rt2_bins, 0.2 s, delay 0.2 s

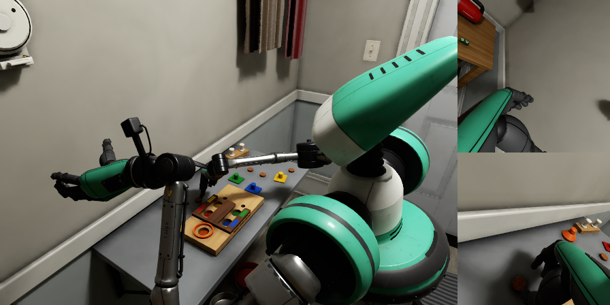R 636 -54 45, 20 22 -95, 72 -69 -1, 23, tips 15 20 125, 16 73 126, 6 43 75, -10 40 66, -22 39 60. L 493 397 455, 99 -14 -4, -12 -93 35, 96, tips 15 12 123, 21 -106 124, 4 -106 125, -13 -107 122, -28 -104 102. Base. Camera -78 595 771, 57 -65 -50, -76 -65 -1

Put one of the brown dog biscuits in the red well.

0 128 128 127 128 128 128 193 128 128 128 128 128 128 128 128 128 128 128 128 128 128 128 128 128 128 128 128 128 0 128 128 128 128 128 128 128 128 128 128 128 128 128 128 128 128 128 128
